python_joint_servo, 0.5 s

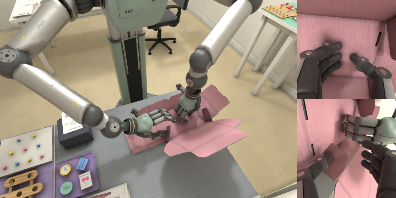R joints 71 54 -105 95 -12 30 41, 543 -94 73, 12 89 -43, -18 45 87, 60, tips 0 -40 145, 23 38 146, 0 38 146, -23 38 146. L joints 91 13 -113 89 -67 1 75, 513 37 19, 0 -1 -100, 2 100 -1, 16, tips 0 17 143, 23 -17 145, 0 -17 145, -23 -17 145. Torso joints 732. Base. Camera 847 -313 686, -58 27 -77, 45 89 -2
right.servo_j([1.244, 0.946, -1.828, 1.656, -0.204, 0.527, 0.714])
right.gripper.move(0.060)
right.move_thumb(0.000, -0.040, 0.145)
right.move_index(0.023, 0.038, 0.146)
right.move_middle(0.000, 0.038, 0.146)
right.move_ring(-0.023, 0.038, 0.146)
left.servo_j([1.584, 0.222, -1.971, 1.550, -1.165, 0.024, 1.308])
left.gripper.move(0.016)
left.move_thumb(0.000, 0.017, 0.143)
left.move_index(0.023, -0.017, 0.145)
left.move_middle(0.000, -0.017, 0.145)
left.move_ring(-0.023, -0.017, 0.145)
torso.move(0.732)
base.move(0.000, 0.000, 0.000)

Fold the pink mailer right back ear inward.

right.servo_j([1.251, 0.882, -1.829, 1.613, -0.241, 0.559, 0.840])
right.gripper.move(0.059)
right.move_thumb(0.000, -0.038, 0.144)
right.move_index(0.023, 0.038, 0.147)
left.servo_j([1.571, 0.214, -1.982, 1.537, -1.160, 0.017, 1.306])
left.gripper.move(0.024)
left.move_thumb(0.000, 0.021, 0.145)
left.move_index(0.023, -0.019, 0.146)
left.move_middle(0.000, -0.019, 0.146)
left.move_ring(-0.023, -0.019, 0.146)
